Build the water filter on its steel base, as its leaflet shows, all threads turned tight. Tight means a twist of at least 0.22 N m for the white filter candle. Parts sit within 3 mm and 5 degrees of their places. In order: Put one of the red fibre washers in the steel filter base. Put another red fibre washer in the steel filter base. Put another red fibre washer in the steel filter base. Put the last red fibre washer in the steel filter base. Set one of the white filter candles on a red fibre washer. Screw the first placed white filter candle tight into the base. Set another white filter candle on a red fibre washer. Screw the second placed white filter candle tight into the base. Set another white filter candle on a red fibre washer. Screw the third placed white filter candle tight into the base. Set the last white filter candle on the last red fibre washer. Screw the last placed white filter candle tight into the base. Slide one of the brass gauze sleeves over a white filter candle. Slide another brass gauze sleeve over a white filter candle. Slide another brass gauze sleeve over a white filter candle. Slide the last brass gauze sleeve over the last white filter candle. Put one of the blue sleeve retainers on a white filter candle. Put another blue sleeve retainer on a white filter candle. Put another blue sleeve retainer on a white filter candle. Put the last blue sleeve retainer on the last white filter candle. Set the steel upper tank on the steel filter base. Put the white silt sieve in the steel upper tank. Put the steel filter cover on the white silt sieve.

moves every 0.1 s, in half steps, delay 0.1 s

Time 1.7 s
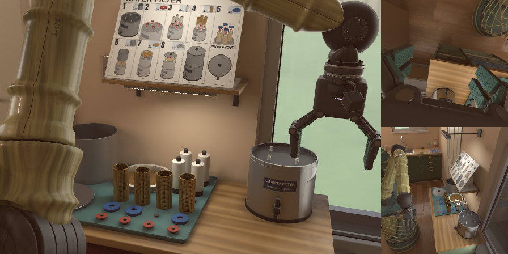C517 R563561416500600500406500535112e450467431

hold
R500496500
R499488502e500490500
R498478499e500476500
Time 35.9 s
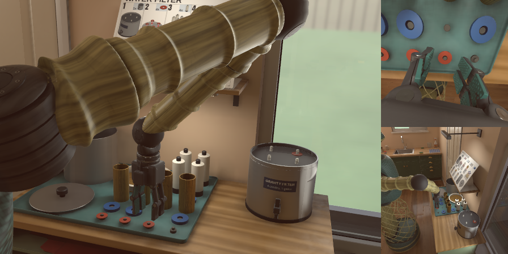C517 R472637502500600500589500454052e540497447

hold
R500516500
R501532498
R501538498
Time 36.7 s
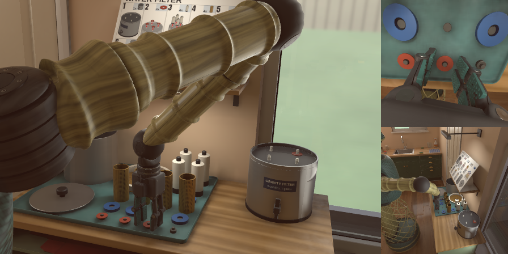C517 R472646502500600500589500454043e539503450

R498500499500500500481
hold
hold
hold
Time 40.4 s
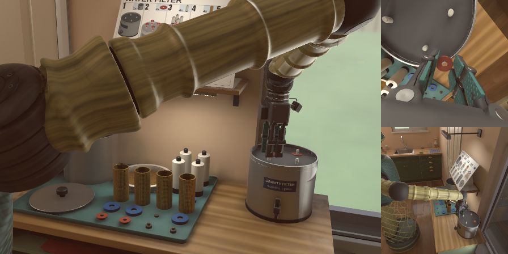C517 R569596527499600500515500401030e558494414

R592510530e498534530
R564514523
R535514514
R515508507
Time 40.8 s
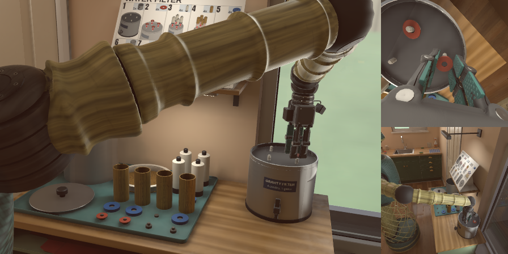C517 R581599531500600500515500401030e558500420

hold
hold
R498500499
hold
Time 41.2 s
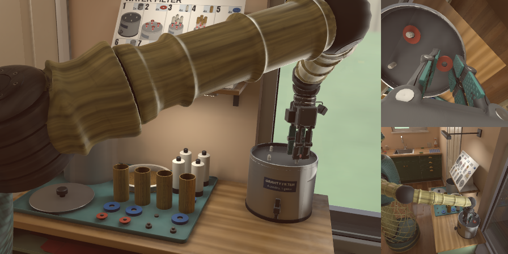C517 R582599531500600500515500401030e558500420

R498502499
R496504500
R496506500
R498508499
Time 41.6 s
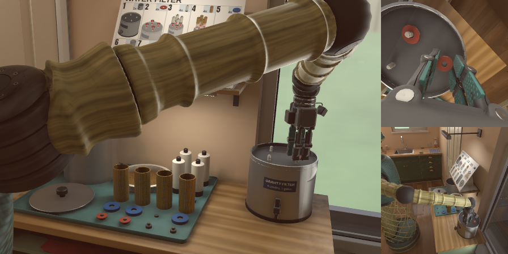C517 R581600531500600500515500401030e558500420

R498510499
R498510499
R498508499
R498508499
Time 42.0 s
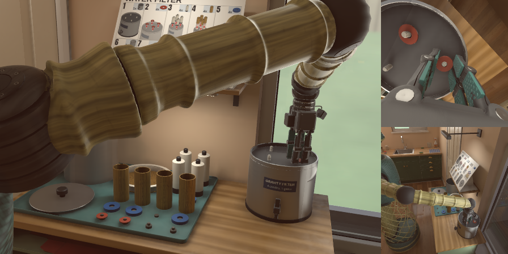C517 R581603531500600500515500401030e558501421

R498508499
R497508501
R497506501500500500504
hold
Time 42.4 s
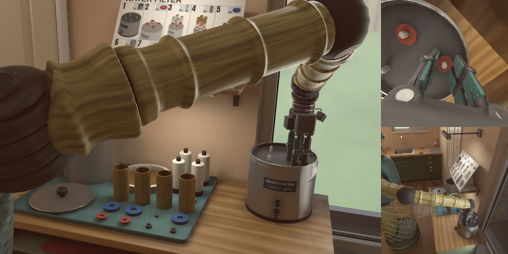C517 R581605531500600500515500401030e558502421

hold
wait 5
R498496499
hold
hold
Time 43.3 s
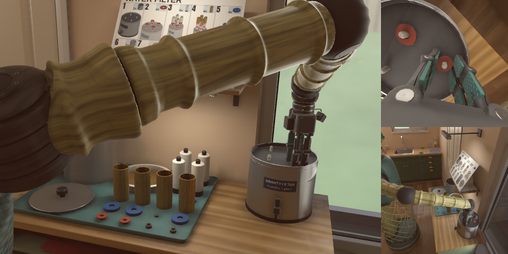C517 R581605531500600500515500401030e558502421

hold
R498498499500500500512
hold
hold
hold
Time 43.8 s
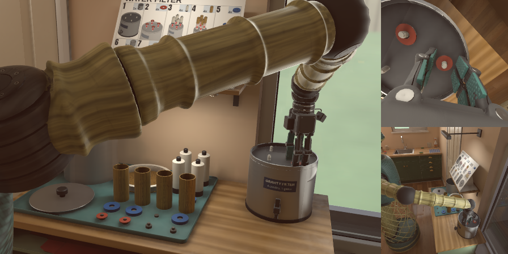C517 R581605531500600500515500401042e558502421

R492492499
R484480497
R461470489
R427466476500496500500e504466471
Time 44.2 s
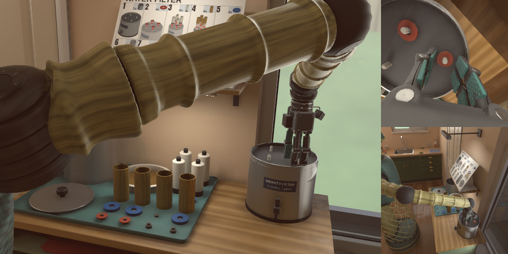C517 R577601530500600500515500401042e558499419

R405470468498492499500e504464462
R397478466500490500500
R393490469500488500500
R391500470498486499500
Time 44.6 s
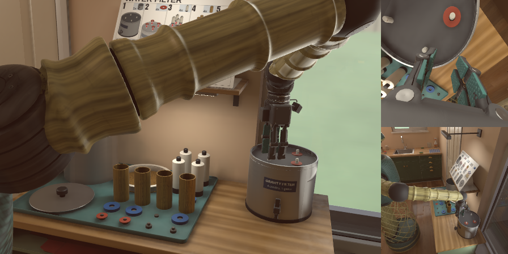C517 R553597522502600501523500403042e558490412

R389508474497484501503e495482498
R392514477499482502503e496492505
R393522480499480502504e491492516
R391528484500480500500e486494527
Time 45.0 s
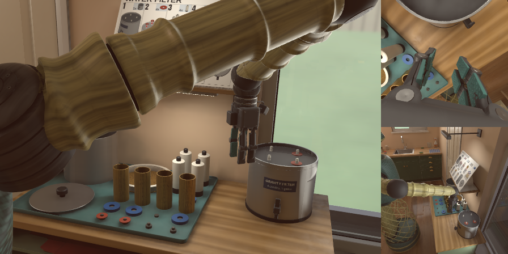C517 R529601517502600501537500407047e556487413

R392534486500478500500
R393536489499474502500
R395538490499472502504
R397540491499472502500e477508551
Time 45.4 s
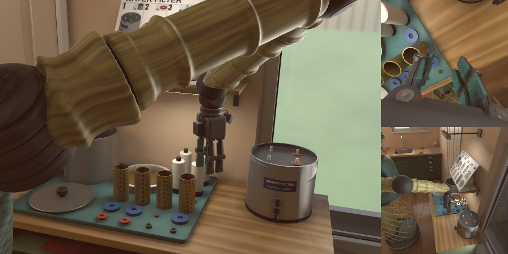C517 R509608514502600501552500415051e551485423

R397542491499470502500e476514553
R398542489499468502500e470512557
R396540488499468502500e467512559
R398538487500470500500e464512560
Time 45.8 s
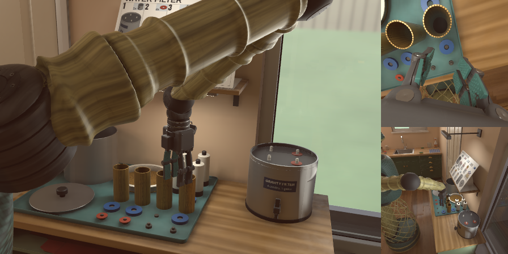C517 R483618512501600500573499432051e544488436

R397542484501472503500e459514562
R397542484501472503500e453516564
R401546486499474502500e452522566
R409550487500478500500e451528565
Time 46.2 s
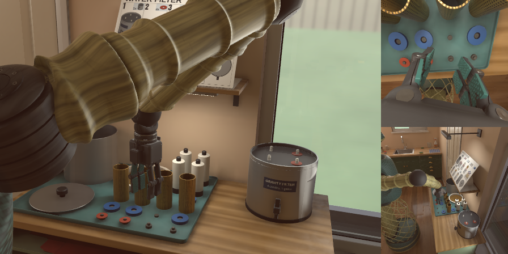C517 R461629508501600500585499448051e534491450

R429552488500484500500
R459544493499490502500
R484528497
hold
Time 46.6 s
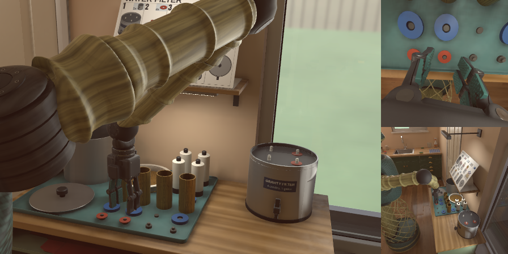C517 R453637507501600499589499453051e527497460

R500500500502500501500
hold
hold
R500500500
hold
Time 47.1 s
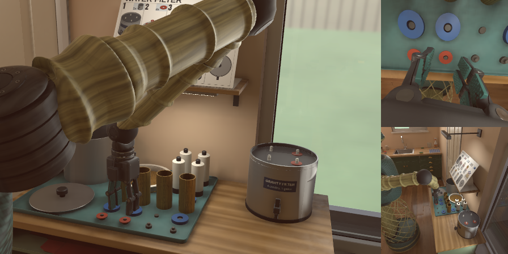C517 R453637507500600500589500454051e527497459

R500502500
hold
R502500501
hold
hold
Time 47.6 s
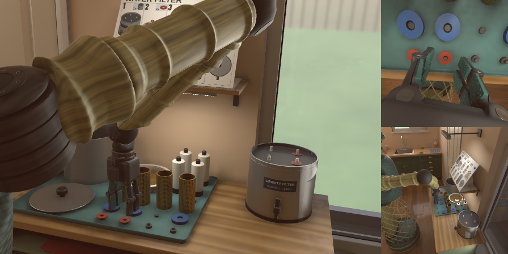C517 R454637507500600500589500454051e527497459

R501516498
R501532498e500522509
R501540498e499530513
R500538500500500500493e496526514
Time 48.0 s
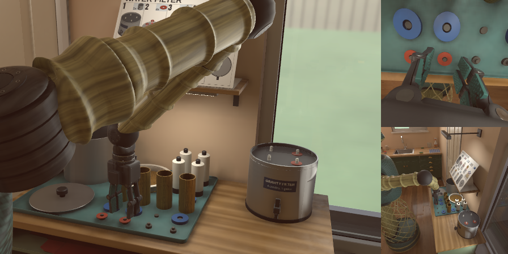C517 R454641507500600500589500454051e527501461

R500524500e496516509
Re499506502
hold
R498500499500500500481
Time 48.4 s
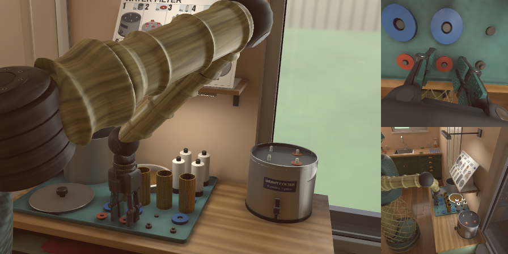C517 R454646507500600500589500454044e527503462

R500500500
hold
hold
hold
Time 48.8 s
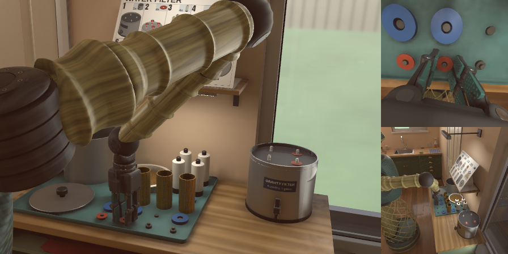C517 R454646507500600500589500454030e527503462

R498500499500500500493
R498500499500500500504
hold
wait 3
R500482500
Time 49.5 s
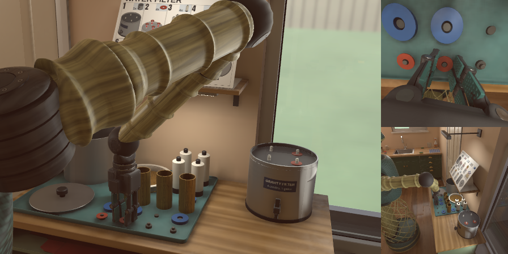C517 R454646507500600500589500454030e526503462

R504464502500502500500
R527448503500508500500e524468467
R555440505500514500500e541466448
R580442503500520500500e555468433
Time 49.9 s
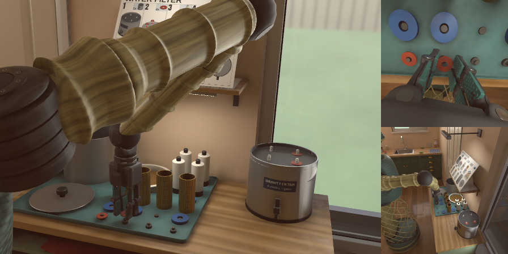C517 R458637507500600500586500450030e532496455

R595450503498522499500e556474429
R600456508498524499500e552478429
R601458510500526500500e547482431
R601458510500528500500e544484432
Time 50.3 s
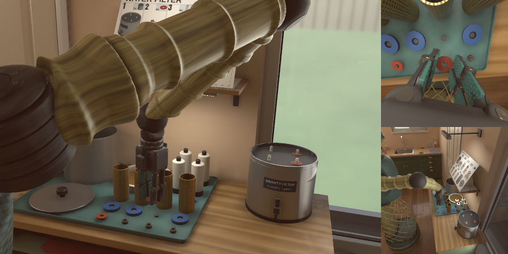C517 R479626509500600500576500436030e544491439

R601456509498528499500e538486436
R601456510499528497500e534488439
R600454512501530498500e531490442
R598454511501530498500e527492444
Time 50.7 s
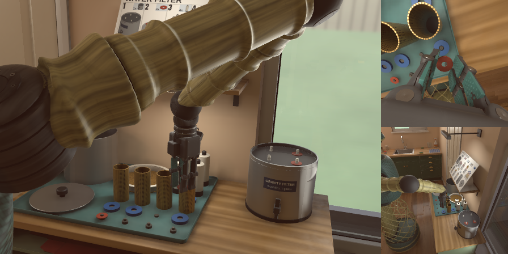C517 R504615511500600500558500419030e552489424

R598454511498528499500
R598454511498528499500
R598454516501528498500
R597454518501522498500e514500469
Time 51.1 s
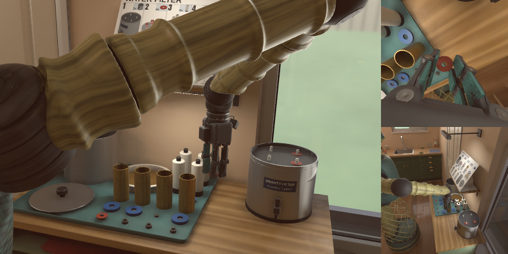C517 R526605514500600500539500408030e556487414

R599456525501518498500e513506477
R597462533499512497500e505506494
R592466544498508499500e498506510
R583472559500506500500e491514533
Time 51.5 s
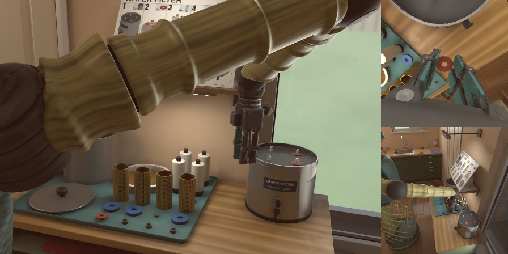C517 R545597520500600500530500405030e558489412

R574480573501504498500e485520552
R559494588502504496500e475526574
R542506600502504496500e466534590
R530516604501504498500e459544596
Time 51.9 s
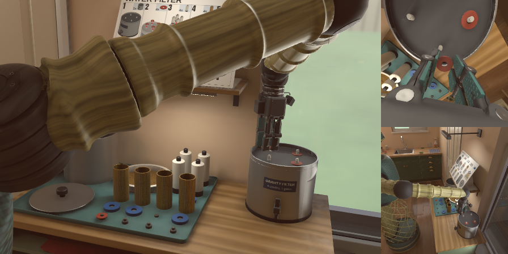C517 R560594537499600499526500404030e553495427

R523520596e457546590
R516524571e466540566
R509522544e477528540
R503514519e493518516
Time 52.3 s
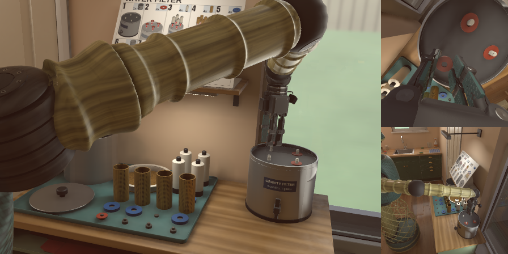C517 R566599555499600499525499403030e545504443

Re498504504
hold
hold
hold
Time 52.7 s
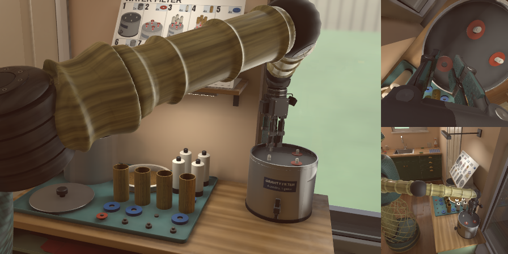C517 R566599556500600500525500403030e545505443

hold
R498498499
hold
hold
R497498501
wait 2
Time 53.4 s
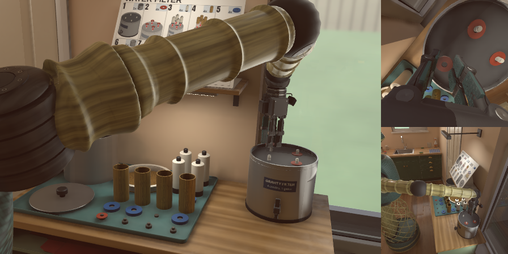C517 R566599556500600500525500403030e545505443

R500500500
R502502501
R501506503
R501508503
R502510501
